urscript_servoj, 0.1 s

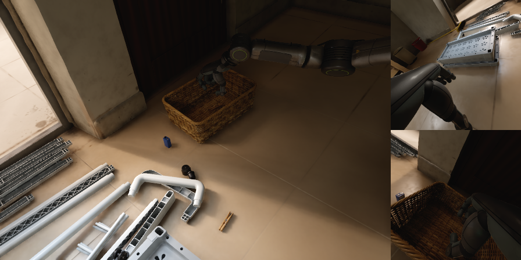R joints 33 47 61 26 -67 36, 740 -680 142, 8 9 -99, 73 -69 -1, 29, tips 19 23 128, 19 89 129, 7 52 89, -12 48 79, -26 47 71. L joints 27 15 126 12 -114 15, 593 264 229, 0 0 -100, -100 0 0, 114, tips 18 13 147, 25 -124 148, 5 -125 149, -15 -125 145, -33 -123 122. Torso joints 17. Camera 785 283 870, 3 -72 -69, -99 6 -10
servoj([0.5780, 0.8122, 1.0731, 0.4615, -1.1697, 0.6364]) # right
rq_move(189) # right
set_thumb([0.019, 0.023, 0.128]) # right
set_index([0.019, 0.089, 0.129]) # right
set_middle([0.007, 0.052, 0.089]) # right
set_ring([-0.012, 0.048, 0.079]) # right
set_little([-0.026, 0.047, 0.071]) # right
servoj([0.4678, 0.2559, 2.2018, 0.2130, -1.9934, 0.2638]) # left
rq_move(0) # left
set_thumb([0.018, 0.013, 0.147]) # left
set_index([0.025, -0.124, 0.148]) # left
set_middle([0.005, -0.125, 0.149]) # left
set_ring([-0.015, -0.125, 0.145]) # left
set_little([-0.033, -0.123, 0.122]) # left
set_torso([0.017])

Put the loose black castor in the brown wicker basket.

servoj([0.6083, 0.7622, 1.1580, 0.4889, -1.1927, 0.4859]) # right
rq_move(188) # right
set_thumb([0.019, 0.022, 0.129]) # right
set_ring([-0.012, 0.048, 0.078]) # right
set_little([-0.025, 0.047, 0.071]) # right
